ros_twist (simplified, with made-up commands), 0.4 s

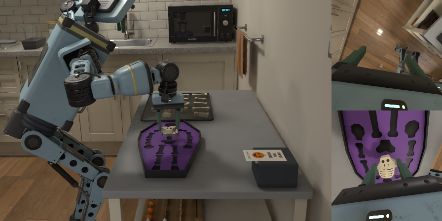R 320 -592 65, 0 0 -100, -98 20 0, 54. L 376 441 321, 0 0 -100, 0 -100 0, 110. Base. Camera -89 -1840 555, 29 91 -31, 95 -31 -3

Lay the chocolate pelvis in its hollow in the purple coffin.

right_twist: {linear: {x: -0.020, y: -0.061, z: -0.029}, angular: {x: 0.01, y: 0.01, z: -0.41}}
right_gripper: {position: 0.051}
left_twist: {linear: {x: 0.000, y: 0.000, z: 0.000}, angular: {x: 0.00, y: 0.00, z: 0.00}}
left_gripper: {position: 0.110}
cmd_vel: {linear: {x: 0.000, y: 0.000}, angular: {z: 0.000}}
